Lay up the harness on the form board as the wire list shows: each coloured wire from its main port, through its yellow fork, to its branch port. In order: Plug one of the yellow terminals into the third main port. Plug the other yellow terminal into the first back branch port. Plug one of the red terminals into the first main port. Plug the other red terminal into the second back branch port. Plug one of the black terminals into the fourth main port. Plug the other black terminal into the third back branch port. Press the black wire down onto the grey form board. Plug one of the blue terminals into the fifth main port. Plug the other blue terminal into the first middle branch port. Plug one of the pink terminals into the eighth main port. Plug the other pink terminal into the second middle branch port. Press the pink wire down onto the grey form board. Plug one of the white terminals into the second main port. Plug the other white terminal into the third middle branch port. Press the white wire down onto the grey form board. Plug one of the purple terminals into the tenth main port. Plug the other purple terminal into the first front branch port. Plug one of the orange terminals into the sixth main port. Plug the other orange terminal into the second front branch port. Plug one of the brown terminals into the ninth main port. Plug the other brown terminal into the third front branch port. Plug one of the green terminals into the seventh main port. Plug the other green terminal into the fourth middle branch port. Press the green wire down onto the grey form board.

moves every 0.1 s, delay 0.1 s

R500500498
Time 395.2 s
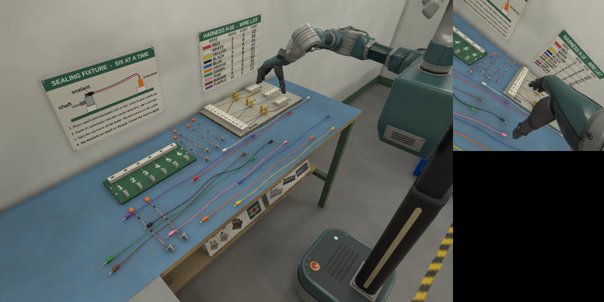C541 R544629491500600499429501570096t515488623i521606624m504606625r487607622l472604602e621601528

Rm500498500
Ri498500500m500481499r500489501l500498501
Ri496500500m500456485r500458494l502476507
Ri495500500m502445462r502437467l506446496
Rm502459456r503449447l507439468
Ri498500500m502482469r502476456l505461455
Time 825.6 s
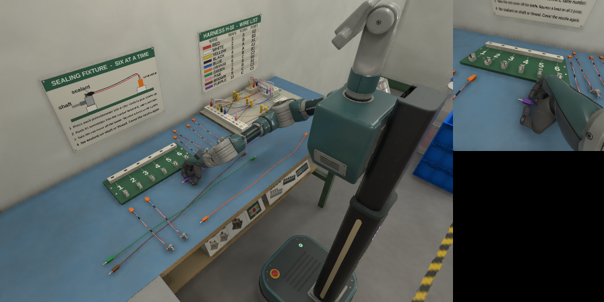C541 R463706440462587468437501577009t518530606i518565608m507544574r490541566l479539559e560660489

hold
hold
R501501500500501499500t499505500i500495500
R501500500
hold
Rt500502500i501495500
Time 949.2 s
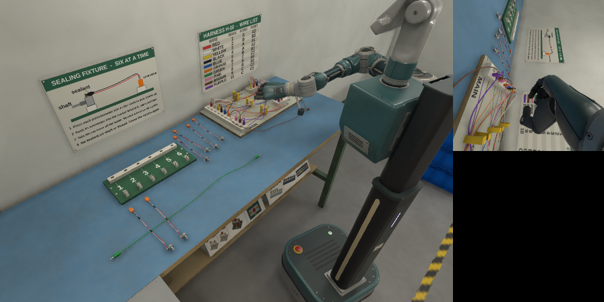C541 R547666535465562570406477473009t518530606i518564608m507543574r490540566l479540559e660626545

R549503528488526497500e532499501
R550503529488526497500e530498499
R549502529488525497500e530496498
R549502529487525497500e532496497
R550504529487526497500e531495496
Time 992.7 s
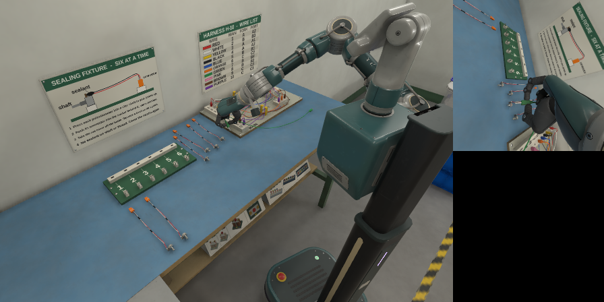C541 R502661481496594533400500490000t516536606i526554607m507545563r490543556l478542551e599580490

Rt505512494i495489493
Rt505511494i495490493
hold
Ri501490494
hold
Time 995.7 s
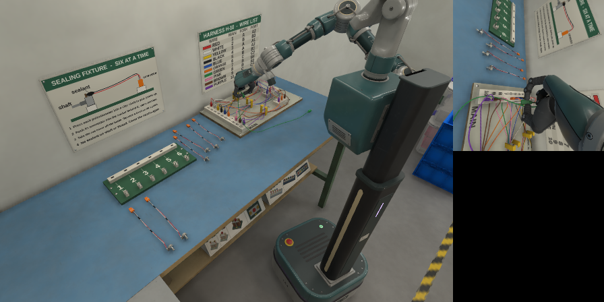C541 R520659530496593537401501487000t517535607i526554608m507545563r490543556l478542551e617579537

hold
Ri501490493
hold
hold
R497505501505496503500
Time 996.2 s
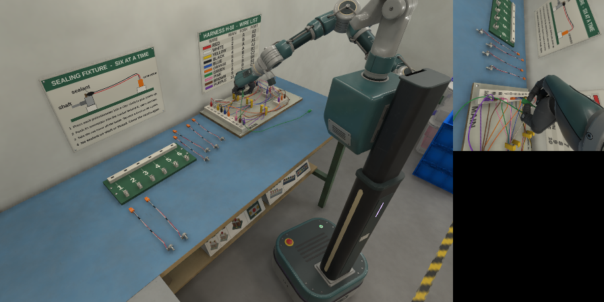C541 R520659530496593537401501487000t519535606i519555608m507545563r490543556l478542551e617579537

R494513503510490507500e501521512
R491519504514486510500e503534519
R491519505515485511500i502490494
R491519504516485512500t501514493i502488493
R491519504516485512500t502516491i503486491
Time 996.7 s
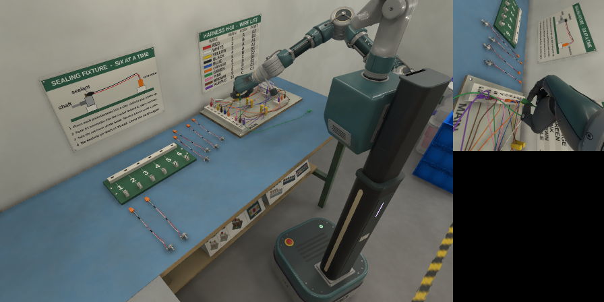C541 R516666533476582552406493467000t519535606i519555607m507545563r490543556l478542551e619593544

R490519505516485512500t502518489i503484489
R490518506517485512500t502520487i503481486
R490519505516485512500t502522486i504480485
R490519506516485511500t503523485
R493514504512489508500
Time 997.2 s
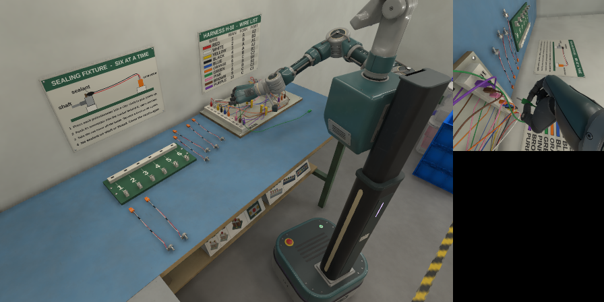C541 R509675536447559562419489442000t519536606i519555608m507545563r490543556l478542551e623617550

Re503517501
Rt502520487i504482487m500501499
Rt501515491i503485490m500501498r499501499l500501499
R500500499t501511494i502489493
Rt501509495i502490494
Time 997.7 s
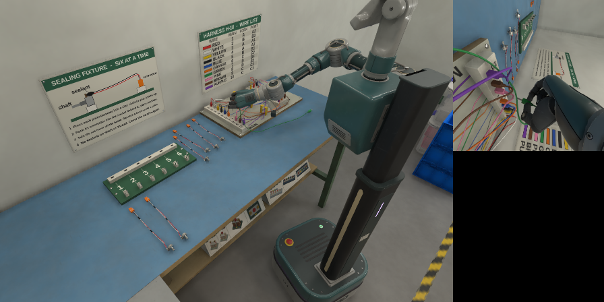C541 R508677537440551562424490436000t519536606i519555608m507546562r490543555l478542550e625621551

Rm500500501
Rr500500501l501499500
hold
R500503499
R499511499501500499500
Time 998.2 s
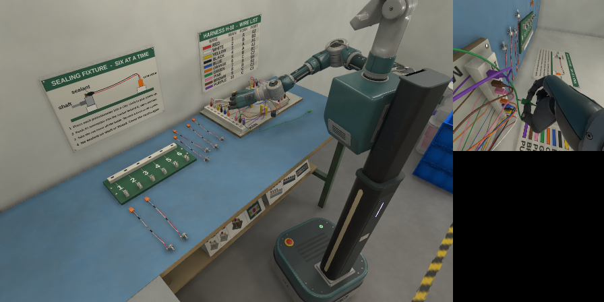C541 R508677537440551562424490436000t519536606i521555608m507546562r490543556l478542550e625621551

R499520499502500498500
R499525499502500498500
R499524499502500498500t500511495i500489494l500500501e496515497
R500518499e495510497
R500510499e497507498
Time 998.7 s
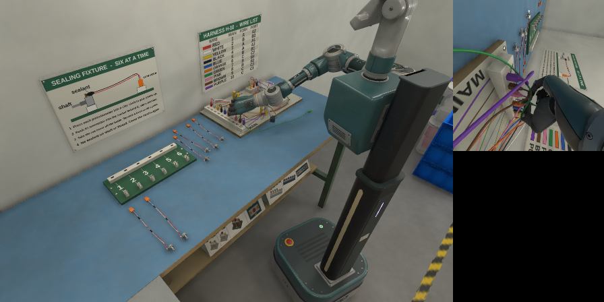C541 R508687538442551563424494435000t518536606i523555608m507546562r490543556l478542551e622628549

hold
Rt502513493i496488493
Rt503516491i497486491
R500502500t504518489i498484489
Rt505521487i501480485
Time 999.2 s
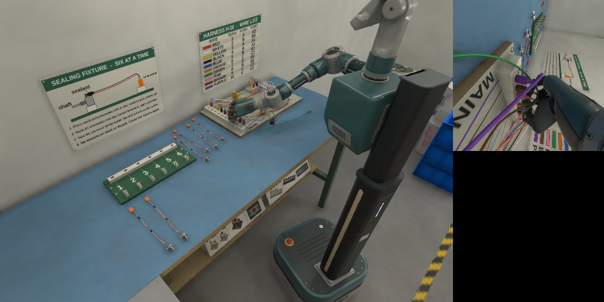C541 R508689538442551563424494435000t515536606i520555609m507546562r490544556l478542551e622628549

Rt505523485i504478483
R500502499t506524484i505477482
hold
hold
R500501499
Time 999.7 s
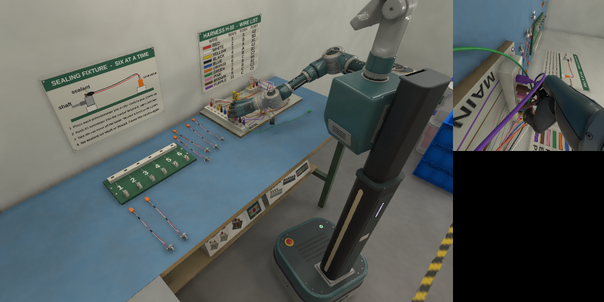C541 R508689538442551563424494435000t514536606i519556609m507546562r490544556l478542551e622629549

R499501498
R498501497
hold
hold
hold
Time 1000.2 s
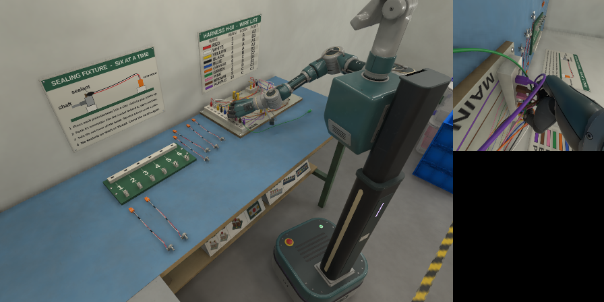C541 R507689537442551563424494435000t514537606i519555609m507546562r490544556l478542551e622629549

hold
R500499499499500500500
R500498500
R499497500
R498498501t505520488i504480486r500500499l501500499
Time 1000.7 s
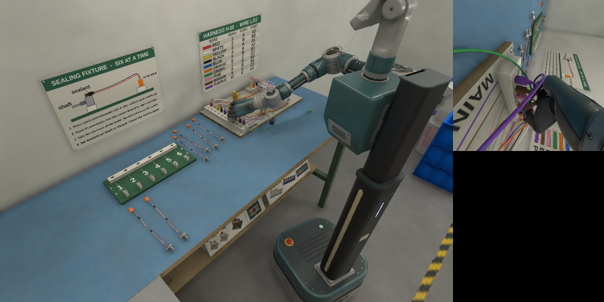C541 R507689537442552563424493435000t515537606i519555609m507546562r490544556l478542551e622628549

R498500500t505516491i503484489m500500499l500501499
Rt504512494i502488492
R499502498
R500502498l501500500
R500502498
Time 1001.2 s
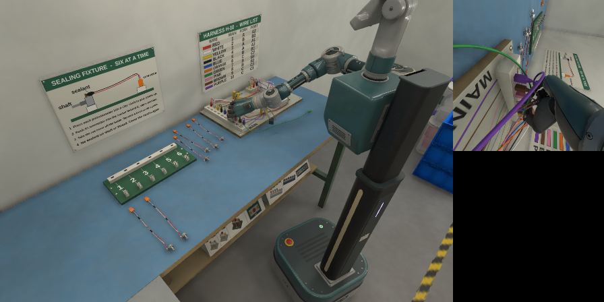C541 R507689538442552563424493435000t515536606i521555609m507546561r490543555l477543550e622629549

R500502499t504514492i501486490m500500501l501499501
Rt505517491i502484489
Rt505519489i502482487
Rt506521487i504480485
Rt507524484i506477482
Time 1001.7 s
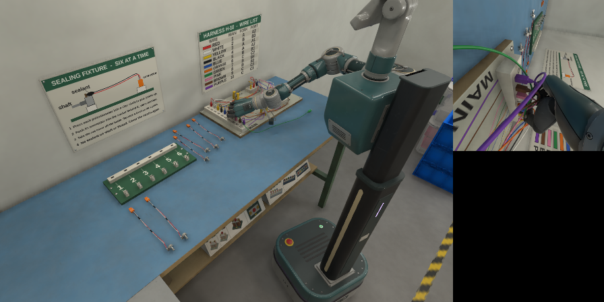C541 R507689538442552563424493435000t514536606i519555609m507546562r490543555l478542551e622629549

R501504499
R501507499
R502510498501501499500
R502513498
R502515499500500499500
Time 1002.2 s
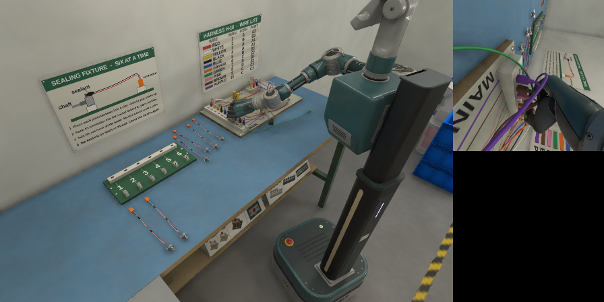C541 R507690537442551564424494436000t512537606i519555609m507546562r490543555l478542551e621630549

R502516500
R503515501
hold
R503510500
Ri506476480
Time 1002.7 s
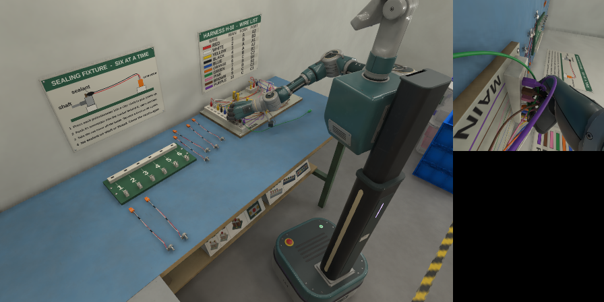C541 R507692537442551564424494436000t508538605i518555610m507546562r490543555l478542551e621632548

hold
hold
R501507499
R500507498
R500507498
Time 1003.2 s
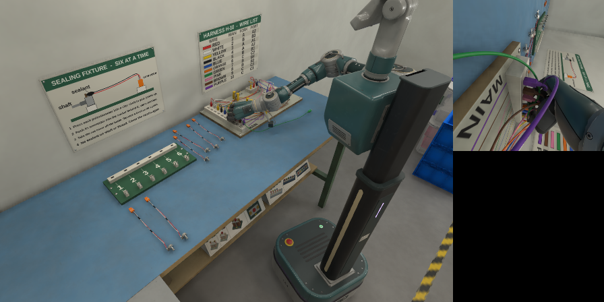C541 R506693538442551564424494436000t508538605i519555610m507546562r490543555l478542551e621632548

hold
hold
R503506497
R504506497
R505506497
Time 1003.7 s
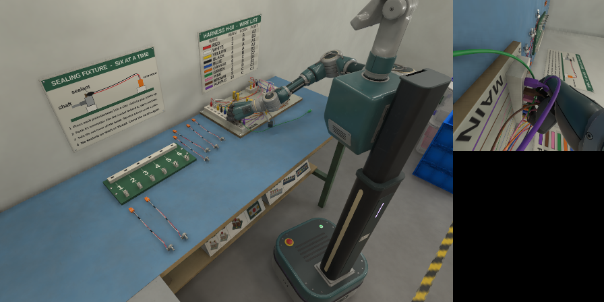C541 R506693537442551564424494436000t507538605i519555610m507546562r490543555l478542551e621632548

R505505499
R505505501
R503505502
R500504502
R498504501
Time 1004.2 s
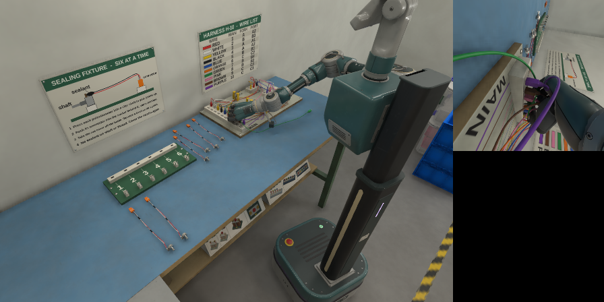C541 R507694538443552563424494436000t507538605i519555610m507546562r490543555l478542551e622633548

R497503500
R498503499
R500504498
R501504498
hold
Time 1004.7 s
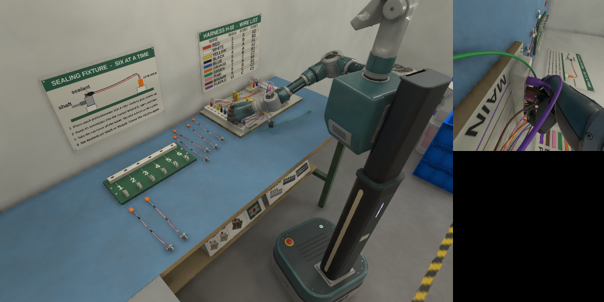C541 R507694538443552564424494436000t507538605i519555610m507546562r490543555l478542551e622633548

hold
R501505498
R501507498
R501507498500499501500
hold
R501506498500500500500
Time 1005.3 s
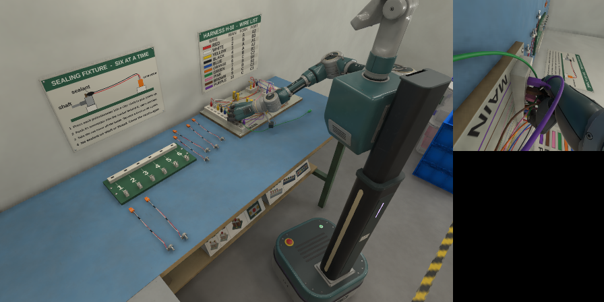C541 R507694538442551563424493435000t507538605i519555610m507546562r490543555l478542551e623634548

R501506498t514524485i506475479
hold
R500504498
R499500498
R498498498
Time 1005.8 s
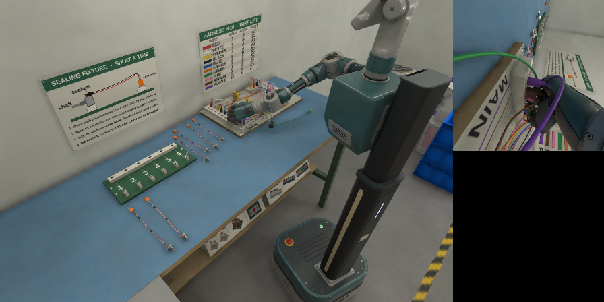C541 R507694538442552563424494435000t507538606i519555611m507546562r490543555l478542551e622633548

hold
hold
R500500499
hold
hold
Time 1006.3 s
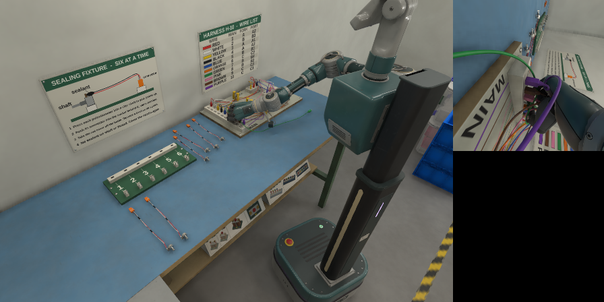C541 R507693538442551563424494435000t509537606i519555611m507546562r490543555l478542551e622633548

hold
R501501500
R502501501
hold
R502501500
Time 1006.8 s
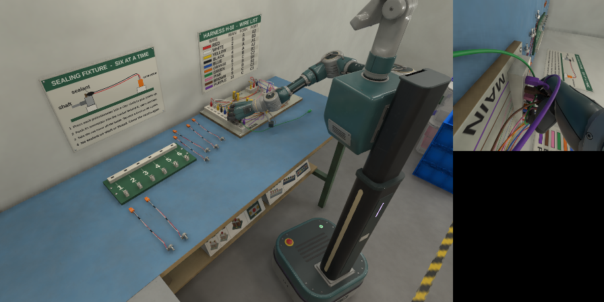C541 R507693538442551563424494435000t510537607i519555611m507546562r490543555l478542551e623633549

hold
hold
hold
hold
hold
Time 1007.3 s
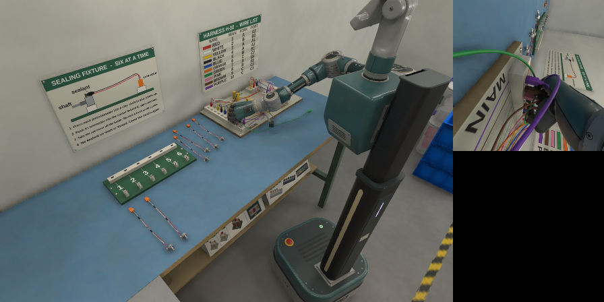C541 R507693538442551563424494435000t511537607i519555611m507546562r490543555l478542551e623633549

hold
hold
R500496499e498495500
R500490499e498490501
R499483499t510523485i506476480e499484502
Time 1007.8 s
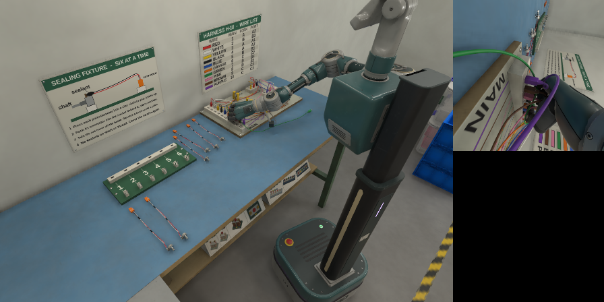C541 R507692538442551563424494435000t511537607i519555611m507546562r490543555l478542551e622631549

R500479499t509519488i505480484m500500499l500501500e501480503
R500474499t508515492i503484488r500501499l500501499e499477502
R500471499t508513493i503485489r500500499e500474502
R500470499e501472502
R500473499m500500501r500499500l501499501e500474500
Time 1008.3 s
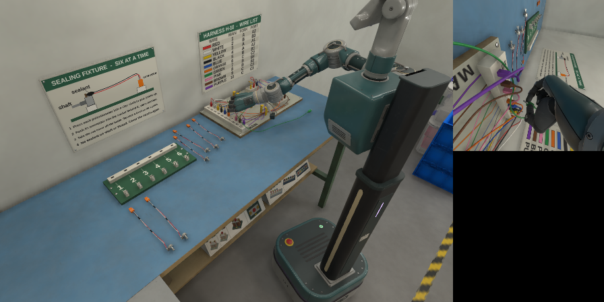C541 R507679538442551563424494435000t513537607i519555611m507546562r490544555l478543550e622619550

R500482499e501482500
hold
hold
hold
hold
hold
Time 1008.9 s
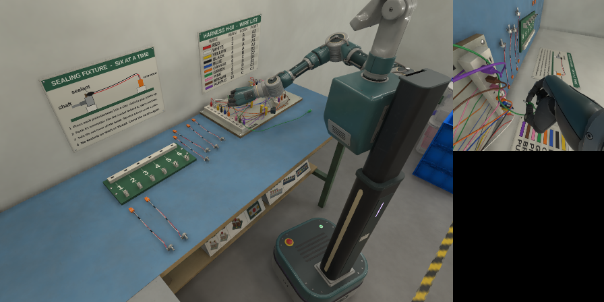C541 R507674538442551563424494435000t513537607i519554610m507546563r490543555l478542550e623614550

hold
R499500498
Rt505514493i502486491r500500501
hold
hold
R497489494
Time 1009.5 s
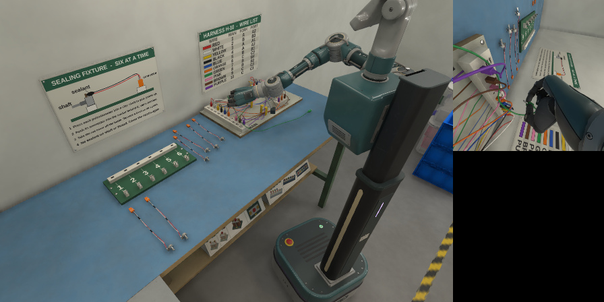C541 R507674538442551563424494435000t513537607i519554610m507546563r490543556l478542551e622615550

R494477489
R492467485t505515492i502485490
R492467482499500500500t505514493i502486491
R495467479496503500500
R498471474492506500500e490472489
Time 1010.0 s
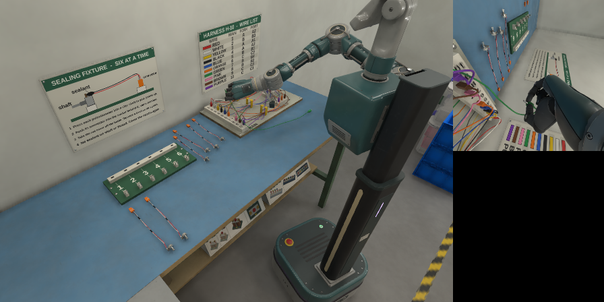C541 R504660531443552563423492437000t513537607i519555610m507546563r490543556l478542551e618602546

R503478470489510500500
R507486469486512499500
R510494470485513499500
R511497472485513500500
R512499472485513500500
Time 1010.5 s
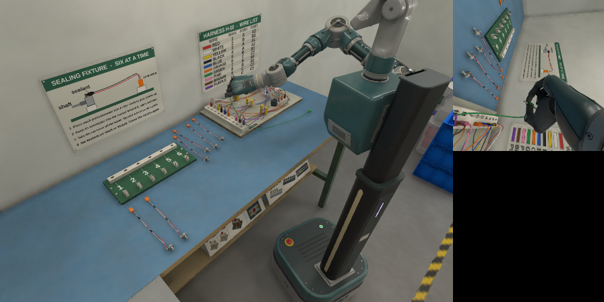C541 R507654516455567559412479456000t513536607i519555611m507546563r490543556l478542551e614597543

R512499473485513500500e491507497
R512500473484513500500e490512497
R511501474484513500500e491524500
R512502475485513500500e491538501
R512502477485513500500e490544499
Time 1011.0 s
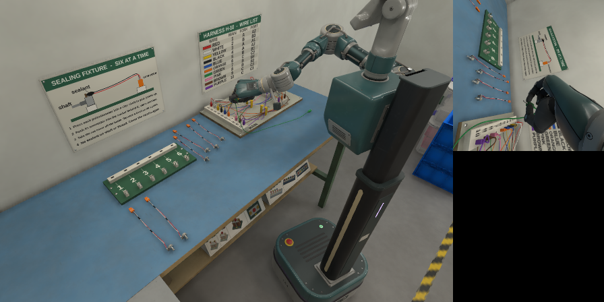C541 R514655503467581548406470484000t513536607i519555611m507546563r490543556l478542551e609607543

R512504477485513500500t505516491i503485489m500499500e489538496
R512505479485514499500t505515492
R513506479485513499500t505516491
R513507480485513500500t505514492i503485490
R513509482484513500500
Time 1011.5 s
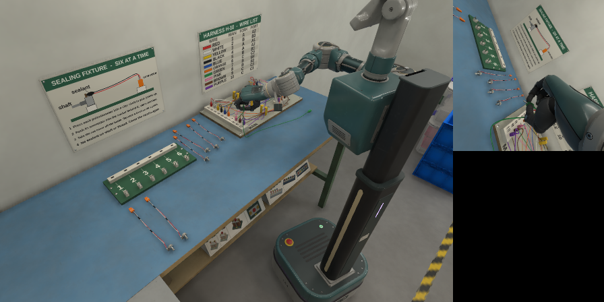C541 R520658492476592531406470515000t512536607i518555611m507545563r490543556l478542551e605621540

R513511483484513500500
R513511484485513499500
R513512484485513499500
R513513485485513500500e498521494
R514514486485513500500e501522496
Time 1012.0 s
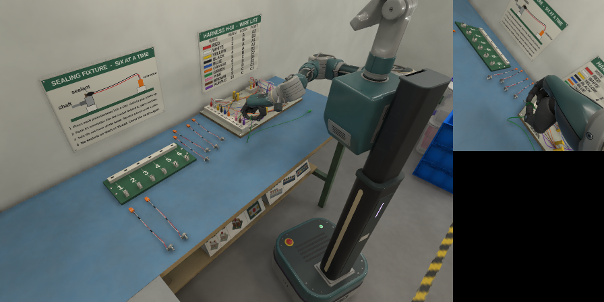C541 R527664483480598510412478543000t513536607i519555611m507545563r490543556l478542551e602633537

R514515487485513500500e501518496
R513516487484513499500e501511498
R511518487484513499500e502512498
R509521488485513499500
R502528490486512500500
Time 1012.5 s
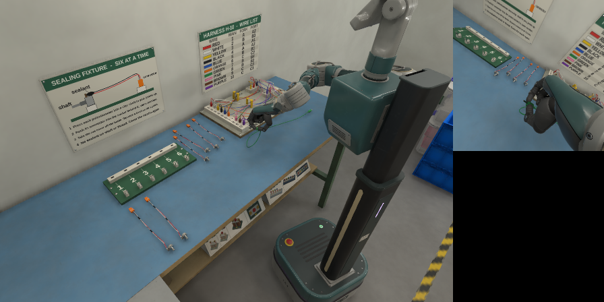C541 R533673476480597488425493566000t513536607i519555611m507545563r490543556l478542551e603641535

R494534493488510500500e508538489
R486536498492506500500
R481533501497503500500e505529488
R478531504t504516491i503484489e504527487
R477531503t504518489i503482487e504530483
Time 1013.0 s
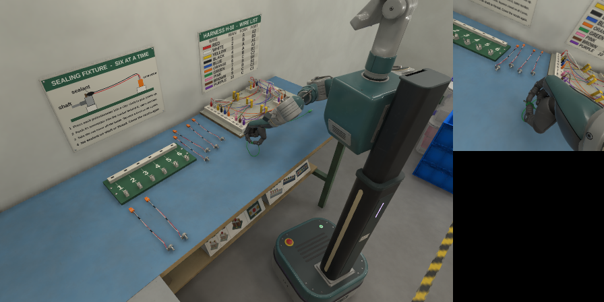C541 R526690475479595479432501574000t513536607i519555611m507545563r490543556l478542551e606657529

R479530504t505520487i504480485e506528483
R482527503500500501500t506522486i505478483e506527483
R487522502t506524484i505477481e507524485
R492517501t507526481i506475478e505516489
R497510500t507524483i506476480r500500499
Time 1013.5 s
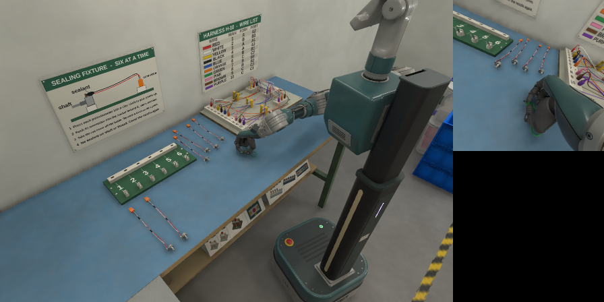C541 R518703477478595478432501573000t512536607i518555611m507545563r490543556l478542551e608669521

Rt505520487i504479484m500501499r500501499l500501499
Rt505519489i504481486
Rt506521487i505479484
Rt506523485i505477482m500500501l500500501
hold
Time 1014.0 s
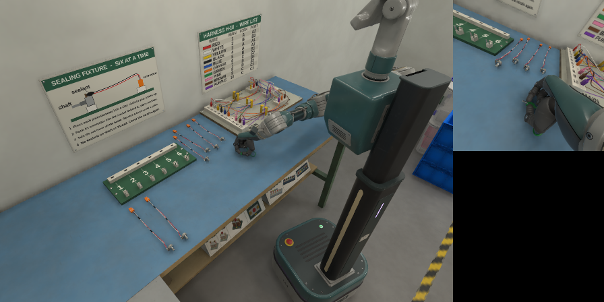C541 R518704476478595478432501573000t512537607i518555611m507546562r490544555l478543550e608670521

R502502501t503511494i502489493m500499500l500499500
R504505501500500499500t500499500i501500500m500500499l500500499
Ri500501500
Rt500498500i500502500
R502492500501501500500t500498500i499503500
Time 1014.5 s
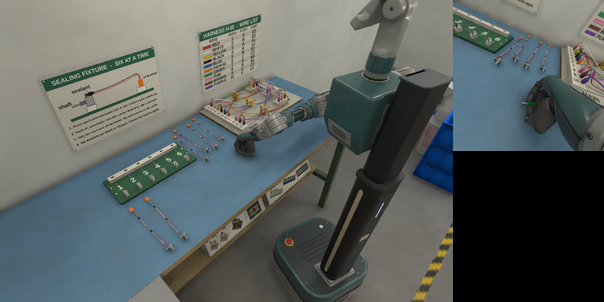C541 R518705477479595479432502573002t512535607i518557611m507546562r490544555l477542550e609670521

R503480500t501496500i500504500m500500501r500500501l501500501
R509474503500506500500t503492500i499509498m500499505r500498503l501498503
R518478508500513499500t504494500i500507498m500499506r500497507l501499504
R524484511501517499500t504498500i500504498m500498508r500496505l501498506e502501501
R525488511501517499500t503502500i500500499m500499507r500499505l500499503e502501501
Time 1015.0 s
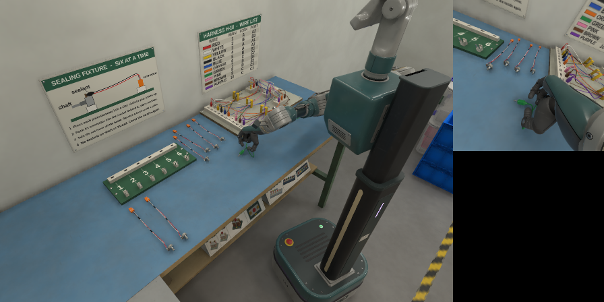C541 R525696480477596483444501583012t516528607i518565609m507544568r490541561l478541554e609669522

R518493508501513499500m499500506r500500504
Rl500500502
Rm500500502
R500500500r500500502
Rl500500502
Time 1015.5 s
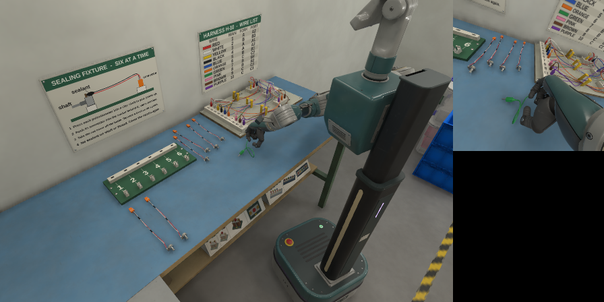C541 R529694482476596486454501589009t517530607i518565608m506544574r490541565l478540557e609670522

hold
hold
Rl501499501
R501500500
hold
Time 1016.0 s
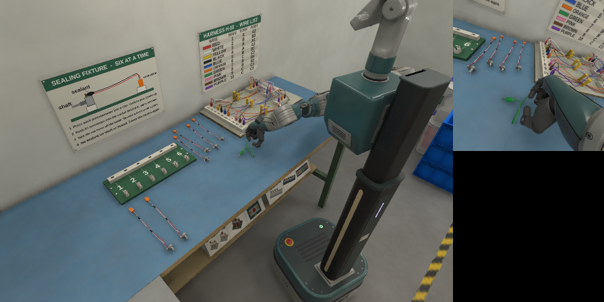C541 R529694482476596486454501589009t517530607i518565608m507543574r490540566l479539559e609670522

hold
hold
hold
hold
hold
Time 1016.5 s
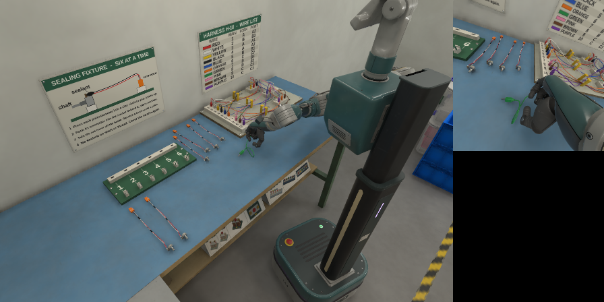C541 R529694482476596486454501589009t517530607i518565608m507543574r490540566l479539560e609670522

hold
hold
hold
hold
hold
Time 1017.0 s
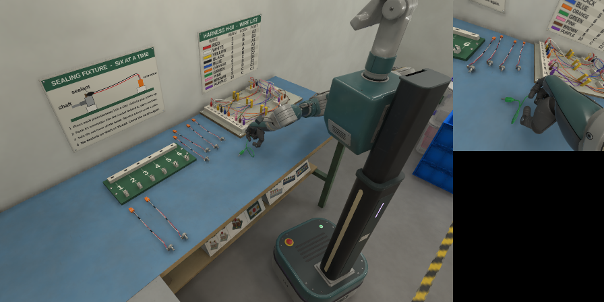C541 R529694482476596486454501589009t517530607i518565608m507543574r490540566l479539560e609670522

hold
hold
hold
hold
hold
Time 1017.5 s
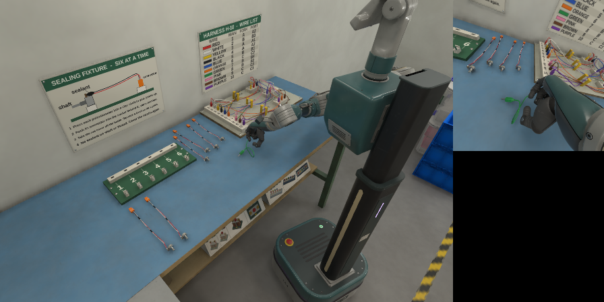C541 R529694482476596486454501589009t517530607i518565608m507543574r490540566l479539560e609670522

hold
hold
hold
hold
hold
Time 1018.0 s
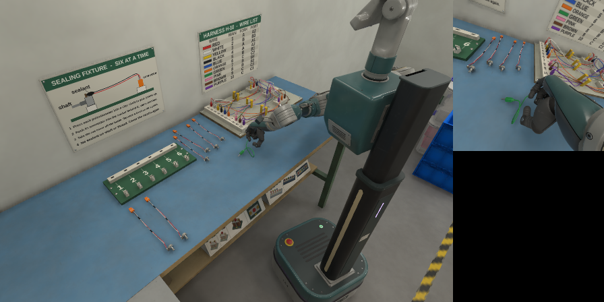C541 R529694482476596486454501589009t517530607i518565608m507543574r490540566l479539560e609670522

hold
hold
hold
hold
hold
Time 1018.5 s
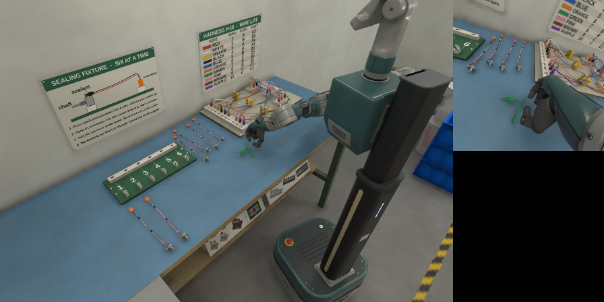C541 R529694482476596486454501589009t517530607i518565608m507543574r490540566l479539560e609670522

hold
hold
hold
hold
hold
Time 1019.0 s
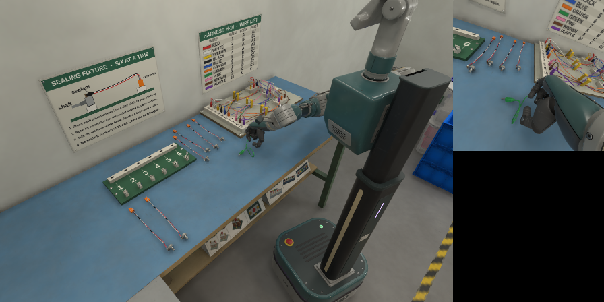C541 R529694482476596486454501589009t517530607i518565608m507543574r490540566l479539560e609670522

hold
hold
hold
hold
hold
